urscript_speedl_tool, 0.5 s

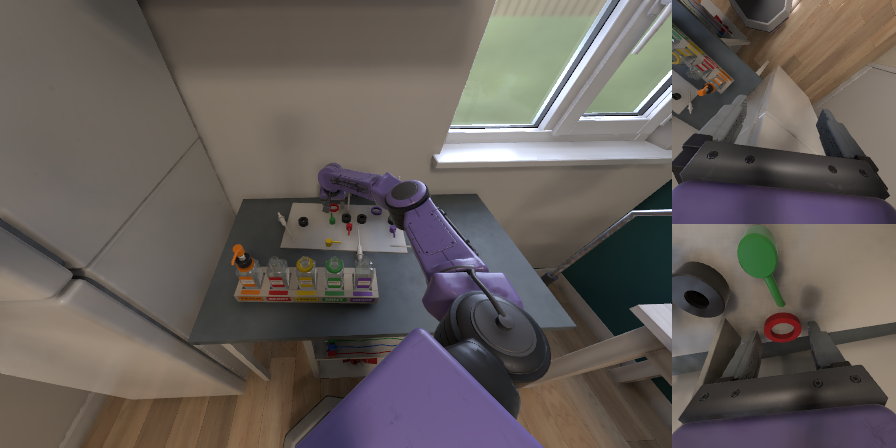R -9 627 719, 3 93 37, -100 1 6, 62. L -399 120 26, 0 100 0, -79 0 -61, 94. Base. Head -38 46. Camera 653, 0 72 69, 100 0 0

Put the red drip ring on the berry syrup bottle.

speedl(in_tool([0.000, 0.000, 0.001, -0.01, 0.00, 0.02]), a=5) # right
rq_move(157) # right
speedl(in_tool([0.000, 0.000, 0.000, 0.00, 0.00, 0.00]), a=5) # left
rq_move(0) # left
set_base([0.000, 0.000, 0.000])
set_head([0.00, 0.00])
